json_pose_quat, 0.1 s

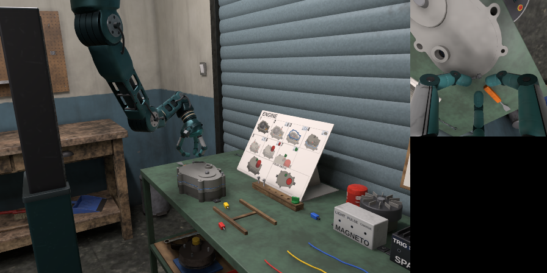R 443 208 115, -1 0 -100, -35 93 0, 28, tips 0 -23 136, 19 11 136, -19 11 136. Base. Camera -109 -996 520, 44 87 -24, 89 -46 -5
{"arm": {"position": [0.443, 0.208, 0.115], "rotation": [0.003, 0.180, -0.984, 0.000], "gripper": 0.028, "thumb": [0.000, -0.023, 0.136], "index": [0.019, 0.011, 0.136], "middle": [-0.019, 0.011, 0.136]}, "base": [0.000, 0.000, 0.000]}

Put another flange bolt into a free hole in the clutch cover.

{"arm": {"position": [0.443, 0.208, 0.103], "rotation": [0.003, 0.142, -0.990, 0.000], "thumb": [0.000, -0.022, 0.136], "index": [0.020, 0.011, 0.137], "middle": [-0.019, 0.012, 0.136]}}
